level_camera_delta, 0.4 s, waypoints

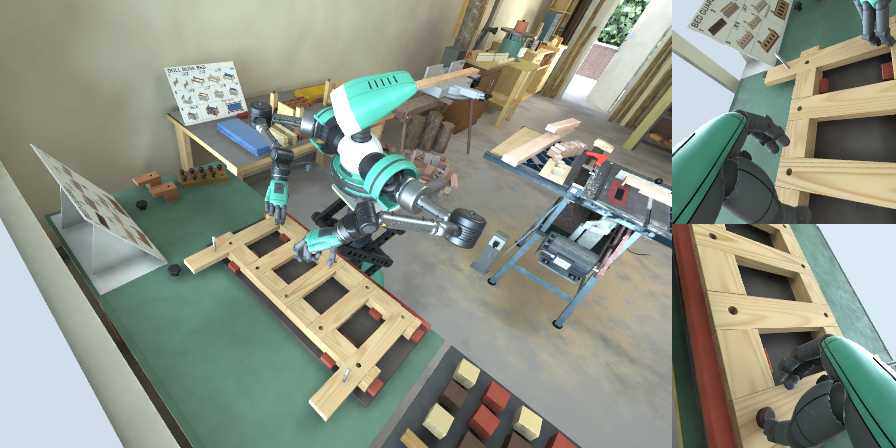R -78 777 902, -2 100 1, 5 1 -100, 38, tips 12 18 125, 24 70 125, 7 70 125, -10 40 66, -21 39 59. L 52 679 628, -1 100 -2, 99 1 -15, 67, tips 15 -6 124, 24 -88 125, 6 -88 125, -10 -40 66, -22 -39 60. Base. Camera 849, 11 65 75, 99 -16 0

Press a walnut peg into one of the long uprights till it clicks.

R499506498499500499483t506515499i500500500m500500500r500500500l500500499 L497501502500501500501t500500500i500500500m500500500l500500500 B500500500
